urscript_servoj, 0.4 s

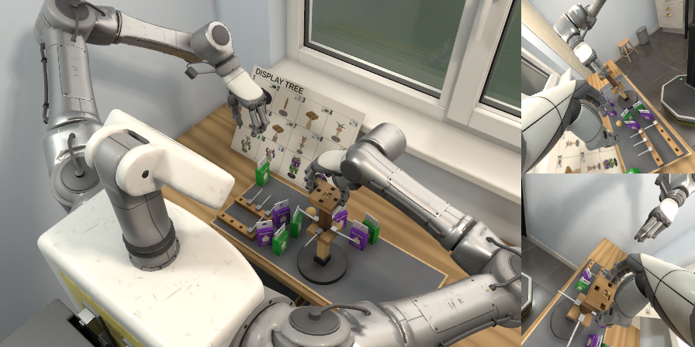R joints 64 41 -60 117 81 -63 -5, 538 26 300, 0 -1 -100, 1 100 -1, 61, tips 12 13 134, 26 90 135, 7 90 135, -11 46 60. L joints 101 78 -124 94 -23 52 84, 569 298 353, 0 0 -100, 0 100 0, 40, tips 14 -23 134, 25 -79 135, 7 -78 135, -11 -44 72. Torso joints 862. Base. Camera -141 -380 1192, 51 47 -72, 63 -77 -5
servoj([1.1246, 0.7102, -1.0547, 2.0465, 1.4073, -1.0946, -0.0882]) # right
rq_move(106) # right
set_thumb([0.012, 0.013, 0.134]) # right
set_index([0.026, 0.090, 0.135]) # right
set_middle([0.007, 0.090, 0.135]) # right
set_ring([-0.011, 0.046, 0.060]) # right
servoj([1.7541, 1.3683, -2.1654, 1.6384, -0.4085, 0.9006, 1.4674]) # left
rq_move(157) # left
set_thumb([0.014, -0.023, 0.134]) # left
set_index([0.025, -0.079, 0.135]) # left
set_middle([0.007, -0.078, 0.135]) # left
set_ring([-0.011, -0.044, 0.072]) # left
set_torso([0.862])
set_base([0.000, 0.000, 0.0000])

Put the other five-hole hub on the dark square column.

servoj([1.1198, 0.7092, -1.0599, 2.0499, 1.3921, -1.0911, -0.0863]) # right
rq_move(143) # right
set_thumb([0.011, 0.035, 0.131]) # right
set_index([0.024, 0.078, 0.134]) # right
set_middle([0.007, 0.078, 0.133]) # right
set_ring([-0.011, 0.046, 0.061]) # right
servoj([1.7535, 1.3673, -2.1652, 1.6369, -0.4078, 0.9013, 1.4670]) # left
set_thumb([0.014, -0.021, 0.135]) # left
set_index([0.025, -0.081, 0.136]) # left
set_middle([0.007, -0.076, 0.134]) # left
set_ring([-0.011, -0.043, 0.071]) # left
set_base([0.000, 0.000, -0.0002])
